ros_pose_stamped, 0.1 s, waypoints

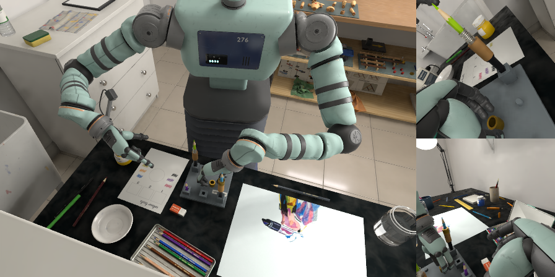R 415 -193 923, -30 71 -64, 92 39 0, 61, tips 13 -11 103, 13 89 104, 5 36 62. L 401 -19 779, 0 0 -100, -22 98 0, 25, tips 13 -21 105, 20 -59 105, 5 -59 105. Base. Camera 815 15 1457, -65 -8 -75, -12 99 0
right_pose: {position: {x: 0.4147, y: -0.1934, z: 0.9226}, orientation: {x: -0.501, y: -0.755, z: -0.233, w: 0.354}}
right_gripper: {position: 0.0611}
right_thumb: {thumb_x: 0.0126, thumb_y: -0.0109, thumb_z: 0.1029}
right_index: {index_x: 0.0132, index_y: 0.0891, index_z: 0.1038}
right_middle: {middle_x: 0.0054, middle_y: 0.0364, middle_z: 0.0622}
left_pose: {position: {x: 0.4008, y: -0.0195, z: 0.7789}, orientation: {x: -0.108, y: 0.994, z: 0.000, w: 0.001}}
left_gripper: {position: 0.0252}
left_thumb: {thumb_x: 0.0130, thumb_y: -0.0208, thumb_z: 0.1046}
left_index: {index_x: 0.0199, index_y: -0.0586, index_z: 0.1052}
left_middle: {middle_x: 0.0054, middle_y: -0.0588, middle_z: 0.1050}
base: {forward: 0.0000, left: 0.0000, turn_left: 0.000}

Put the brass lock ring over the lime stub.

right_pose: {position: {x: 0.4147, y: -0.1931, z: 0.9226}, orientation: {x: -0.501, y: -0.755, z: -0.233, w: 0.354}}
right_gripper: {position: 0.0612}
right_thumb: {thumb_x: 0.0126, thumb_y: -0.0111, thumb_z: 0.1028}
right_index: {index_x: 0.0133, index_y: 0.0890, index_z: 0.1039}
right_middle: {middle_x: 0.0054, middle_y: 0.0365, middle_z: 0.0615}
left_pose: {position: {x: 0.4006, y: -0.0193, z: 0.7745}, orientation: {x: -0.108, y: 0.994, z: 0.000, w: 0.002}}
left_gripper: {position: 0.0250}
left_thumb: {thumb_x: 0.0131, thumb_y: -0.0205, thumb_z: 0.1046}
left_index: {index_x: 0.0199, index_y: -0.0587, index_z: 0.1052}
left_middle: {middle_x: 0.0054, middle_y: -0.0582, middle_z: 0.1053}
base: {forward: -0.0007, left: 0.0001, turn_left: 0.000}
